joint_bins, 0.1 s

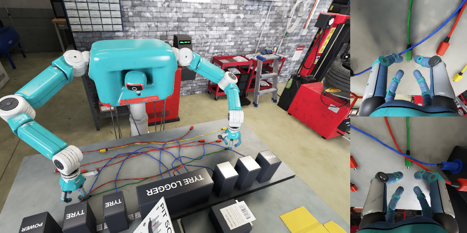R joints 54 56 -69 89 68 -80 86, 472 -349 884, 1 -16 -99, 77 -63 11, 36, tips 0 -25 123, 25 0 123, 0 25 124, -25 0 123. L joints 23 63 -38 95 57 -84 77, 403 473 859, 0 16 -99, -66 -74 -12, 36, tips 0 24 124, 25 0 123, 0 -25 123, -24 0 123. Torso joints 545. Base. Camera 960 -128 1591, -74 30 -60, 34 94 6

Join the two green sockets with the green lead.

125 123 126 122 125 132 128 74 128 128 128 128 128 128 128 128 128 128 128 128 131 126 121 125 126 132 130 73 128 128 128 128 128 128 128 128 128 128 128 128 128 128 128 128
